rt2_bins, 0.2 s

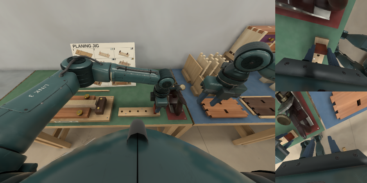R 336 -297 179, 1 0 -100, -23 -97 0, 44. L 381 -107 66, 1 0 -100, -100 -1 -1, 39. Base. Head 0 49. Camera 107 0 509, 66 0 -75, 0 -100 0

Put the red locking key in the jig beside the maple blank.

0 128 128 128 128 128 128 152 128 128 128 128 128 128 254 128 128 128 128 128
